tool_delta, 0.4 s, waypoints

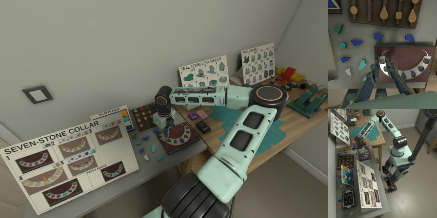R 3 648 475, 1 100 1, 73 -1 69, 21. Base. Head -29 43. Camera 1556, 0 68 73, 100 0 0

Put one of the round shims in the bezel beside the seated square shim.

R505498487500500502500 B500500500
